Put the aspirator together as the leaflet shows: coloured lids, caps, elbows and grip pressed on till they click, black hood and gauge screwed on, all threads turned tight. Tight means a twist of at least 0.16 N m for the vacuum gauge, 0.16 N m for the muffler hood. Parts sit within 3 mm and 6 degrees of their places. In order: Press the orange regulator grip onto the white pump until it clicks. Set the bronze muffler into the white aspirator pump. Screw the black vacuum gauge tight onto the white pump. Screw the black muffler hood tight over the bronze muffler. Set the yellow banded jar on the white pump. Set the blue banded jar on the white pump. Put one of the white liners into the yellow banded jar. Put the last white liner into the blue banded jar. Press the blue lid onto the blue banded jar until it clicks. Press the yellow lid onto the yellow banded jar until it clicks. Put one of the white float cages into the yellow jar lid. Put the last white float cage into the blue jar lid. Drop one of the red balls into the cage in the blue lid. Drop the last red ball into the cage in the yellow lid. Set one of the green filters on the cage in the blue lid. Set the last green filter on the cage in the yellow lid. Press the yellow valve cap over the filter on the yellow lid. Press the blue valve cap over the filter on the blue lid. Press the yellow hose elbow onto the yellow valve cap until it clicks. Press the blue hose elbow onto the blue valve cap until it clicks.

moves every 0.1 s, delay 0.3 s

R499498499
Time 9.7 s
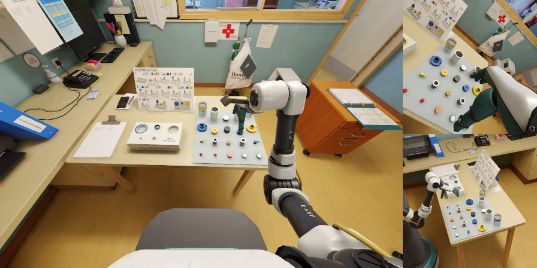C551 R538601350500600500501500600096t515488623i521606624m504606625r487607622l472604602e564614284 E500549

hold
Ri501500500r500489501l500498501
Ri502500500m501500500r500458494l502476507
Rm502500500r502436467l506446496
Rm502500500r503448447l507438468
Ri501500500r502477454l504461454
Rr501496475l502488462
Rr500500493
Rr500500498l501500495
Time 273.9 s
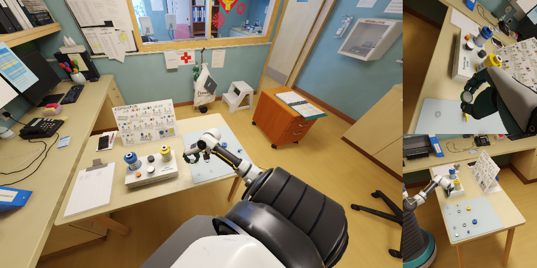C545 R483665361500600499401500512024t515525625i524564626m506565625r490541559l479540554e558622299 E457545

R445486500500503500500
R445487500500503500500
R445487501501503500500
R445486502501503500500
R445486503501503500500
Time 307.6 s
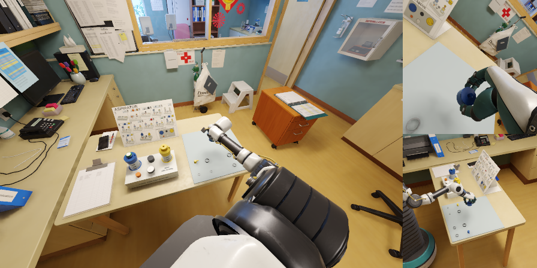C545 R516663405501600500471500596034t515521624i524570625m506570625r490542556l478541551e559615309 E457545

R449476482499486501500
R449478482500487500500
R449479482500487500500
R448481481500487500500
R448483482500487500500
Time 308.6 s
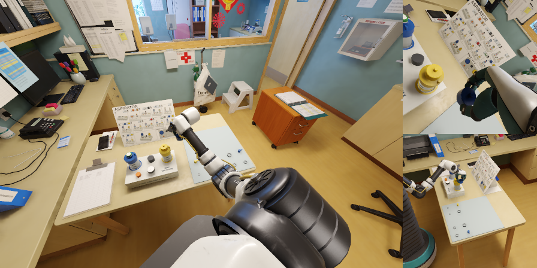C545 R465643389500600500431500572034t515521624i524570625m506570625r490543556l478542551e521623309 E457545

R447495480500487500500
R446497480500487500500
R445499480500487500500
R446500480500487500500
R446501480500487501500
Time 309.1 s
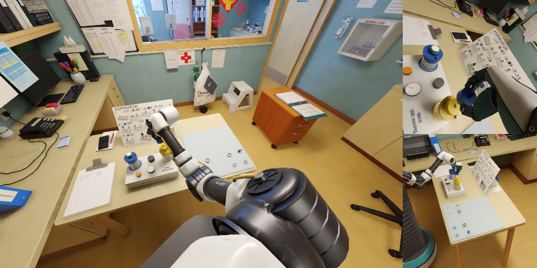C545 R438639380500600500416500554034t515521624i524570625m506570625r490543556l478542551e498619305 E457545

R448502481500487501500
R451504481501489501500
R456506483501491500500
R469507488
R481506492
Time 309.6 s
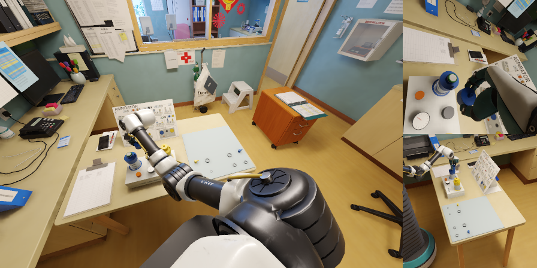C545 R411640371500600499406501533034t515521624i524570625m506570625r490543556l478542551e480608303 E457545

R492504495500500501500
Rt503522494
hold
R501498499
hold
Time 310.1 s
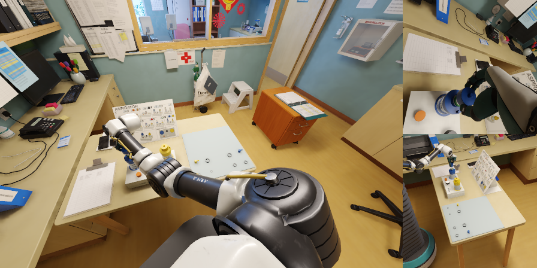C545 R397644366501600499403501525034t515521624i524570625m506570625r490543556l478542551e472600302 E457545

R500499499
R500501499501500500500
R501504500
R501508500
R501509500t500522494
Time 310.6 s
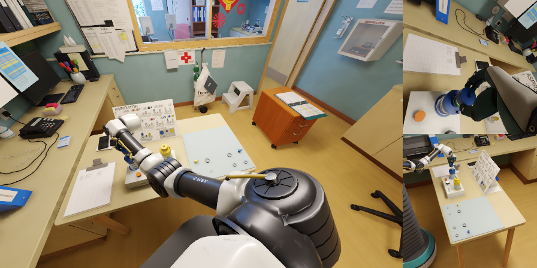C545 R397644366500600499403500525034t516521624i524570625m506570625r490543556l478542551e472600302 E457545

R501508499
R501506499
R500506498
R500506498
R500507498
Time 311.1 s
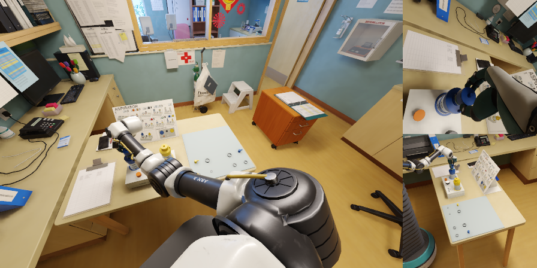C545 R397648367500600500403500525034t516521624i524570625m506570625r490543556l478542551e472601302 E457545

R500507499
R500506498
R500503498
hold
hold
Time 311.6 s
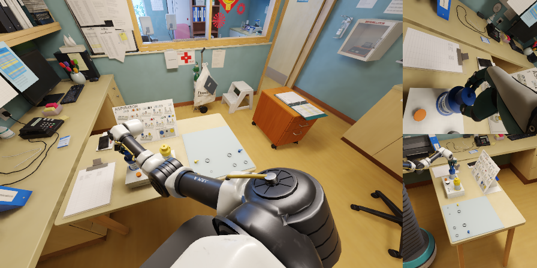C545 R397653367500600500403500525034t515521624i524570625m506570625r490543556l478542551e473601303 E457545

hold
hold
R501502498t503532490i497484496m499484494
R501504498t504538486i497481494m499481492
R501507498t505540485i497480494m499480492
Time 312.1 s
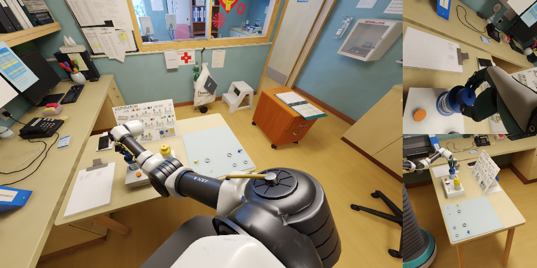C545 R397653367500600500403500525034t515521624i524570625m506570625r490543556l478542551e473601303 E457545

R500508498i498479494
R500506499t504539485
R501508499
R501510498
R501510499
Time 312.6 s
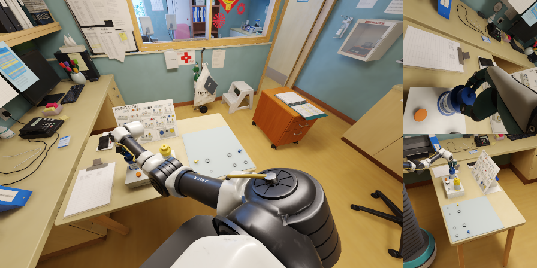C545 R397655367500600500403500525033t516521624i524570625m505569625r490543556l478542551e473601303 E457545

hold
hold
hold
hold
R502507498t501535488i497482495m501484494
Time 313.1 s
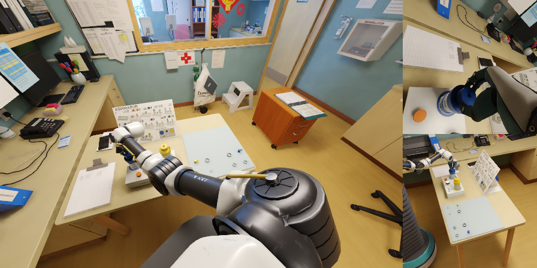C545 R396656368499600501403499525033t516521624i525569625m505569625r490543556l478542551e472600305 E457545

R502504498t501532490i497484496m501485495
R501500498t500529491i497485496m501486495
R501495499t500527492i497485496m500487495
R501493499t500526493i498486496m500487495
R501491499t500525493
R500491497i498487497m500488496
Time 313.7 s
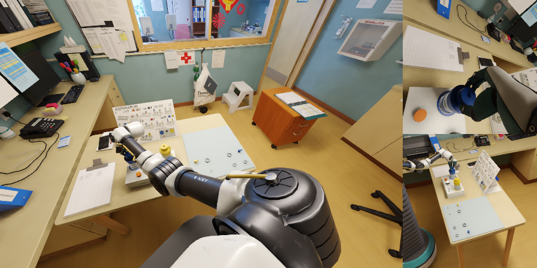C545 R397655367500600501403500526033t516521624i524570626m506569625r490543556l478542551e472600304 E457545

R500494497t501524494
Ri498488497
hold
Rt502524494
hold
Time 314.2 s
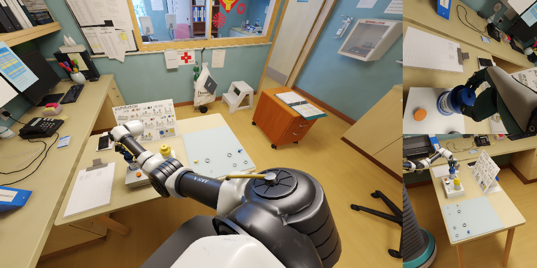C545 R397653366500600500403500525034t514521624i524570626m506570626r490543556l478542551e473601302 E457545

R500498498
R499501498
R498504497
R498505498
R499503498
hold
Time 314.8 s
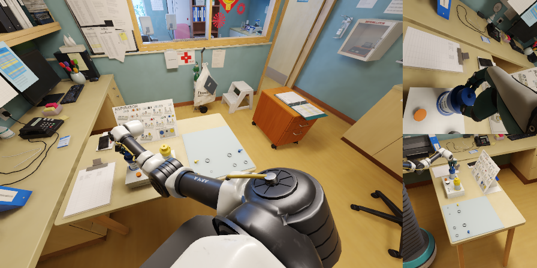C545 R397654366500600500403500525034t514520624i524569625m506570626r490543556l478542551e473601303 E457545

hold
Rt502517496i498492498m500492497
Rt500505499i499498499m500498499
Rt500499500i500501500m500501500
R501499499t500497500i500503500m500503500
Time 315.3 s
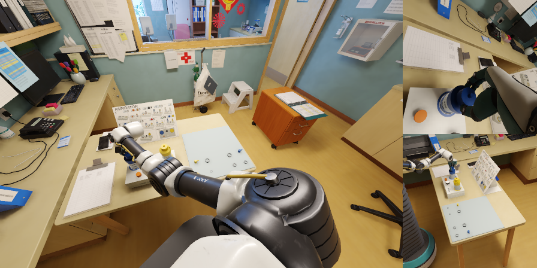C545 R396655366500600500403500525034t514520624i524569625m506570625r490543556l478542551e472600303 E457545

Rt500495500i500506500m500506500
R501498499i500508500m500507500r500499502l500499501
R500492498t500498500i500505500m500505500r500498506l501498505
R501483498t500501500i500501500m500502500r500498504l501497505
R503469498r500498507l501498506
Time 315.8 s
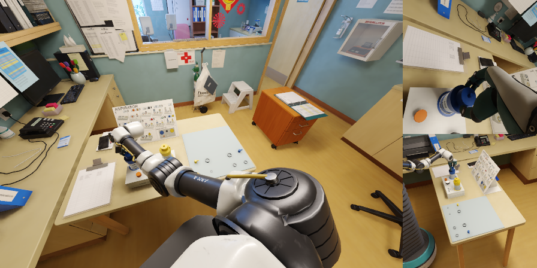C545 R396655366500600500403500525039t515518624i524572625m506572625r490543556l478542551e472600303 E457545

R510460500500501500500m500499500l500500503
R526462502500503500500r500499505l500500503
R544472505500506500500r500500502
R555484506500507500500
R559491507499508499500l501500501
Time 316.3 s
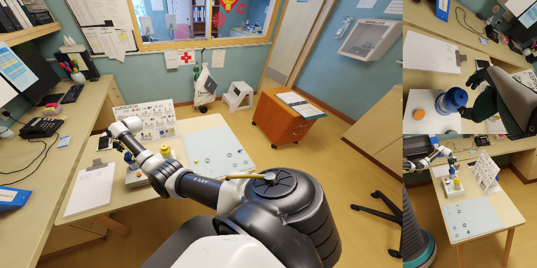C545 R398645366500600501403500526046t515516624i524577625m506578625r490540564l479539557e473602302 E457545

R559497507499507499500
R559500507500508499500
R558504507500508500500
R558507507500508500500
R558511507499507499500
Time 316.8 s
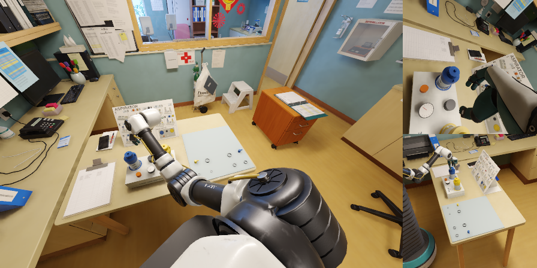C545 R424637370500600501407500537046t515516624i524577625m506577625r490540566l479539559e487616300 E457545

R557514506499507499500
R555517506500507500500
R553520506500508500500
R553525506500508500500
R550528506500508500500
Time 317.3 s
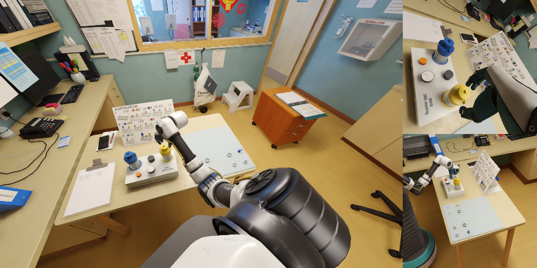C545 R453642373500600500413500549046t515516624i524577625m506577625r490540566l479539559e513626302 E457545

R546533505500507500500
R542538505500508500500
R535544504500508500500
R528549503500508499500
R519550501500506499500
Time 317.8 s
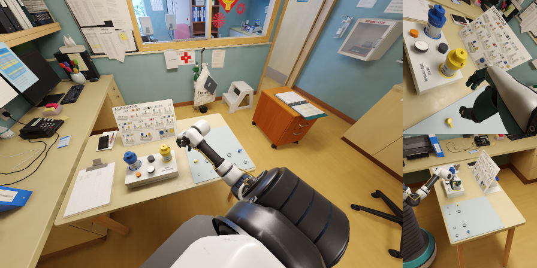C545 R478656377500600500420500560046t515516624i524577625m506577625r490540566l479539559e544626300 E457545

R512547500501505500500
R506535500501503500500
R502522500
R499509500
hold
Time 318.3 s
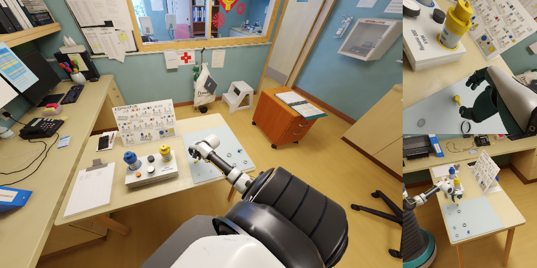C545 R491680378500600500428500569046t515516624i524577625m506577625r490540566l479539559e551627294 E457545

R499499499
hold
hold
R498501500t500505500i500495500m500495500
R496505500499500500500
R494508501i500495500m500495500
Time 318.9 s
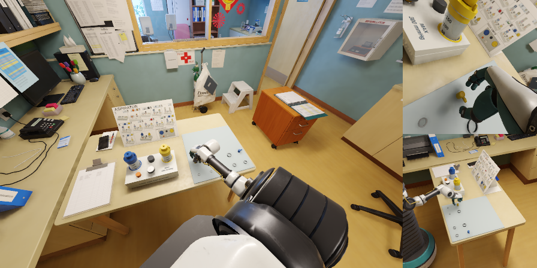C545 R492686378500600500429500570046t515516624i524577625m506577625r490540566l479539559e549628293 E457545

R494509501t500504500i500495500m500495500
R495509501t500504500i500495500m500495500
R497509500t500504500i500495500m500495500
R499508499t500504500i500495500m500495500
R500506499t500504500i500495500m500495500
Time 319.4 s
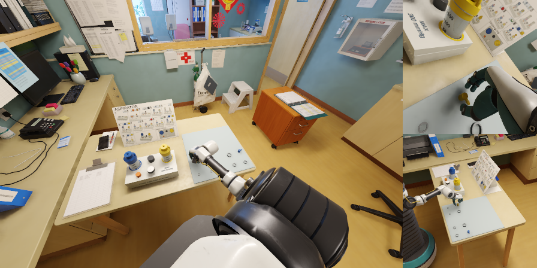C545 R490690379500600499429500570035t515521624i524571625m506571625r490540566l479539559e546629293 E457545

R500503499t500504500i500495500m500495500
Rt500504500i500494500m500495500
Rt500505500i500494500m500495500
Rt500505500i500494500m500495500
Rt500505500i499494500m500495500
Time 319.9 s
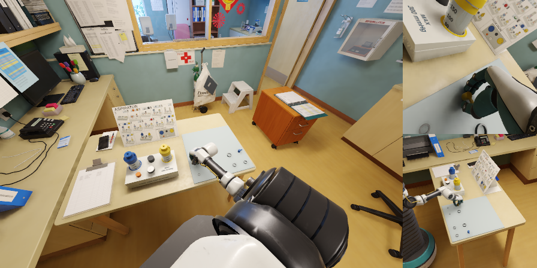C545 R490694379500600499429500570021t515527624i524563626m506563625r490540566l479539559e543630293 E457545

Rt500501500i499498500m500499500
Rt500505498i499497498m500498498
Rt501510497i499496498m500496497r500500497l500500497
hold
R499498500i499495499r500500497
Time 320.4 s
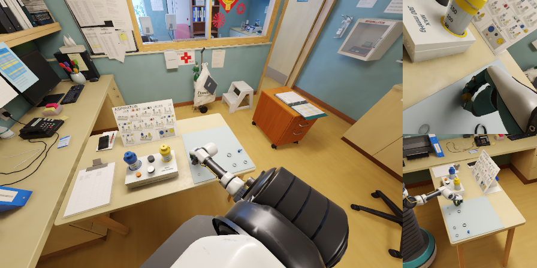C545 R490694379500600500429500570012t515530625i524557626m506558626r490540566l479539559e543630293 E457545

R499492500r500500497l501501498
R499484499i499495498l501501498
R499471499
R498460499r500500497l500500498
R494450499
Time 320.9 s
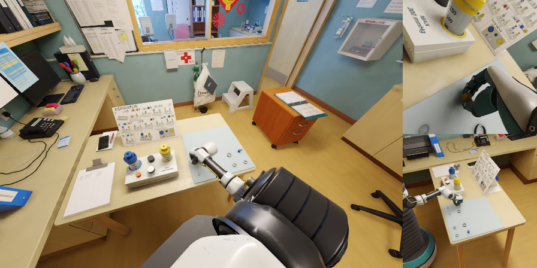C545 R490692379500600500429500570011t515531624i524557626m506558625r490540562l479540556e543629293 E457545

R490446499
R484445499r500501498l500501498
R479447500
R472451499
R466453499r499501499l500501499
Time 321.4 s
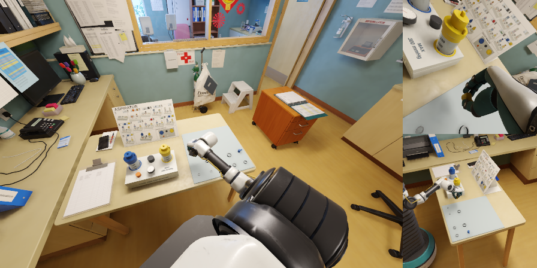C545 R487671379500600500429500570011t515531624i524557625m507558625r490540559l479540553e549627296 E457545

R460458499
R456464499
R451473499r500501499
R448481499
R448490499
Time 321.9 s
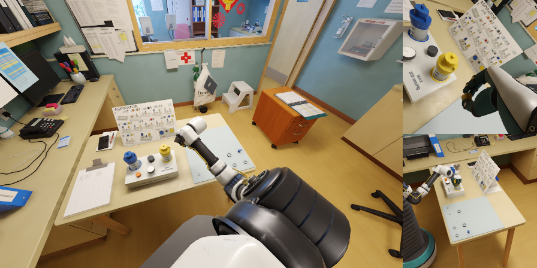C545 R471648379500600500429500570011t515531624i524557625m507558625r490541557l478542551e535627301 E457545

R455497499
R468503498
R483506498
R494505499
hold
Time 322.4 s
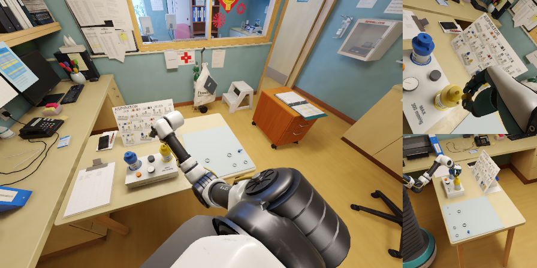C545 R448642379500600499429501570011t515531624i524557625m507558625r490542556l478542551e506624301 E457545

hold
hold
R499500497501500500500
R498502497
R498505497
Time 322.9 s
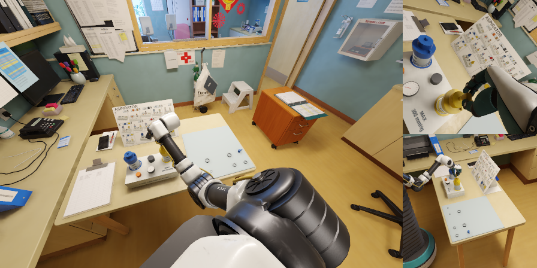C545 R445644380500600499429500570011t515531624i524557625m507558625r490542556l478542551e501623300 E457545

R500506498
R500507498
R500506499
R500505499
R500503499
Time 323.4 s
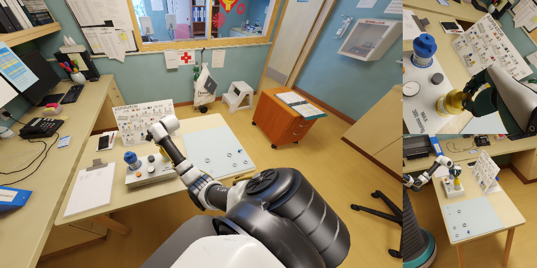C545 R444647379500600500429500570011t515531624i524557625m507558625r490542556l478542551e501624299 E457545

R500501499
hold
R500499498
hold
hold
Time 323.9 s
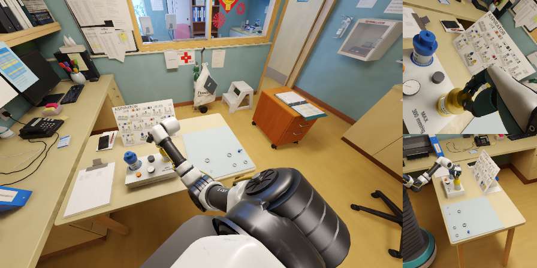C545 R444649379500600500429500570011t515531624i524557625m507558625r490542556l478542551e502624299 E457545

R500497499t501505499i500498500m500498500
Rt501500500i500499500m500499500
R500497499t500498500i500502500m500502500
R500497498t500496500i500504499m500504499
R500495498t500490500i500514500m500513500r500499502l500499501
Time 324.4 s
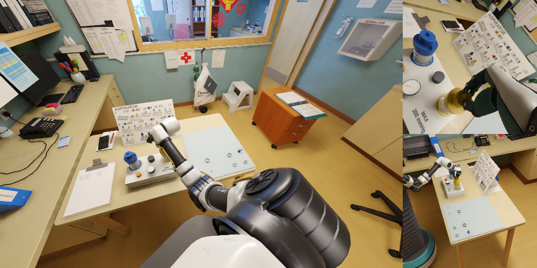C545 R444649379500600500429500570011t515531624i524557626m507558626r490542556l478542551e502624298 E457545

R500492498i500513500m500513500r500497503l500500503
R501486499t500496500m500508500r500499506l500499504
R502481498i499503500r500499504
R504484497r500500503l501498505
R506490496r500500502l501498503
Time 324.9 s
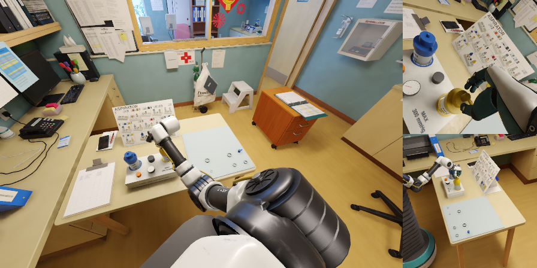C545 R444648379500600500429500570033t515522625i524570626m507570625r490540558l478541553e502624299 E457545

R505496497r500500502l501499503
Rr500500502
Rr500500502l500500502
Rr500500502
hold
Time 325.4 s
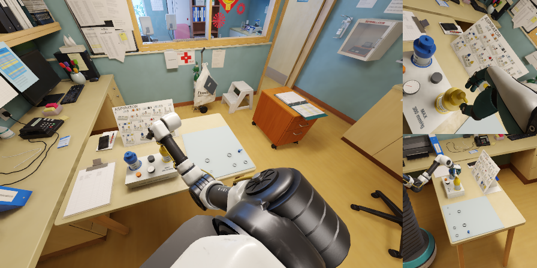C545 R446643378500600500429500570033t515523625i523571626m507571625r490540563l479539558e503624300 E457545

R498498500
R495498502
R491499506
R486501510
R485504510
R490507506
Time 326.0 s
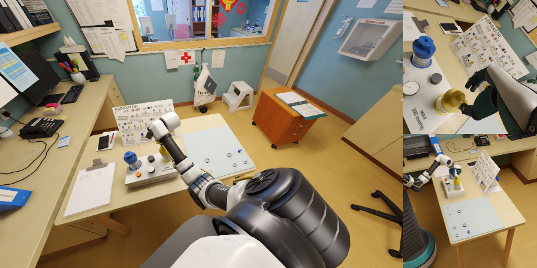C545 R445643379500600500429500570033t515523625i523571626m507571625r490540566l478539560e502623300 E457545

R496509502
R499509500
R500512498
R501515498
R501516498
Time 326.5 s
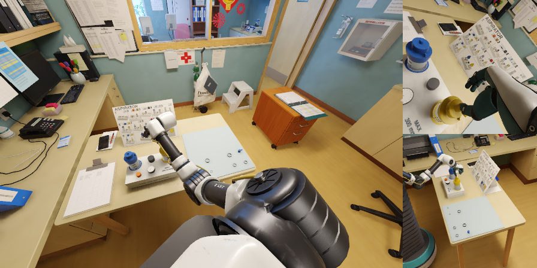C545 R440645383500600500429500570034t515522624i523571626m507571625r490540566l478539560e498620303 E457545

hold
R500515499t499501500
hold
R500513499
R500510498t499502501
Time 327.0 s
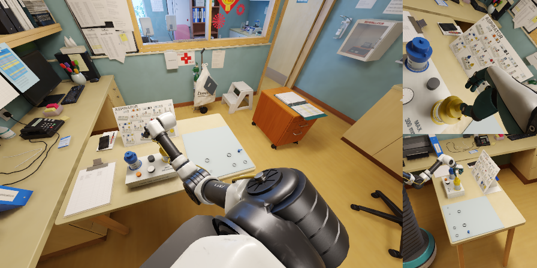C545 R440646385500600500429500570034t515522624i523571626m507571625r490540566l478539560e497620304 E457545

R501503498
R502494497
R507490494
R513488488
R516492485t500499500
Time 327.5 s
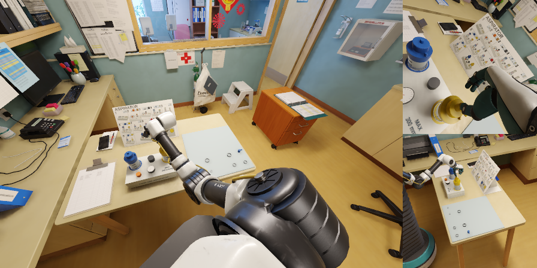C545 R440646384501600499429501570032t515524624i523571626m507571625r490540566l478539560e497620304 E457545

R512495487
R506497493
R502499497
hold
hold
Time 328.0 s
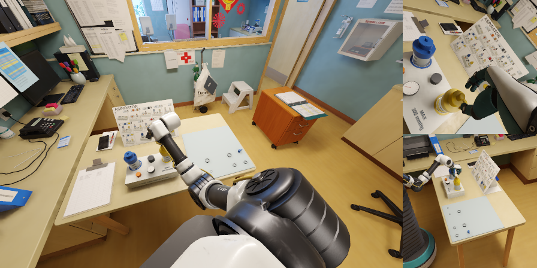C545 R446642379500600500429500570033t515523625i523571626m507571625r490540566l478539560e502623300 E457545

hold
R498502499t500506500i500494500m500496501
R497507499
R496511499t500506500i500494500m500495500
R496513500t500506500i500494500m500494500
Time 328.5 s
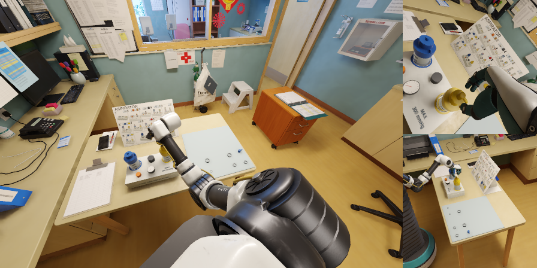C545 R446643378500600500429500570033t515523625i523571626m507571625r490540566l478539560e502624300 E457545

R498512500t500505500i500494500m500494500
R499510499t500505500i500494500m500494500
R500505498t500506500i500494500m500494500
Rt500501499m500494499
Rt501506498i500497499m500498499
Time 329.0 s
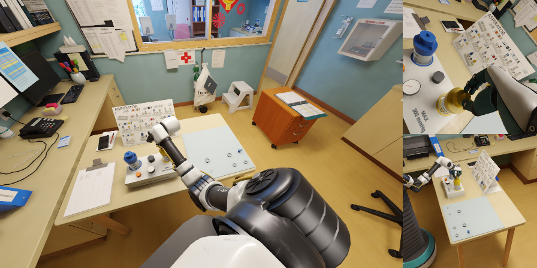C545 R445649379500600500429500570015t515532625i523561626m507562626r490540566l478539560e502624299 E457545

R500500499t501512496i499495498m499496498r500501498l500500498
Rt502519494i499494497m499494497r500500497l501500497
Ri498493497m499493496
Ri498492497m500492496r500500497l501501497
Rr500500497
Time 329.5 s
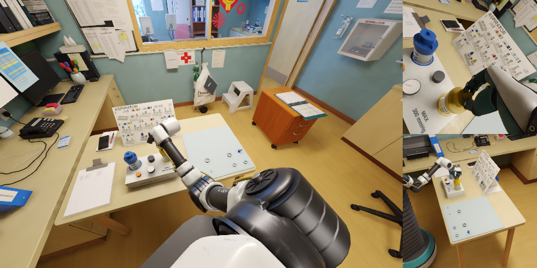C545 R444650379500600500429500570011t515533625i524558626m506559626r490540565l478539559e502624298 E457545

Rl501500498
R500498499r500500497l500500498
R500496499
R500494499r500501497l500500498
R500492499500502501500
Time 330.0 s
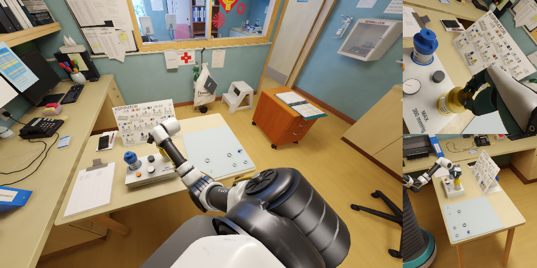C545 R445650379500600500429500570010t515534624i524558625m506559625r490540560l479540555e502624298 E457545

R500491499500504501500l500501498
R500492499
Rm499493497r499501499
hold
Ri499491497r500501499l500501499
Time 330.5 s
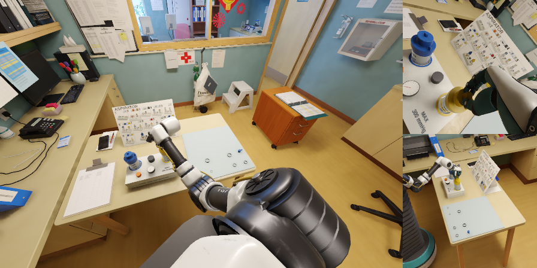C545 R445648379499600500431500573010t515534624i524558626m506559625r490541557l479540552e502624298 E457545

hold
hold
R496498500r499501499
R493499502
R491500503
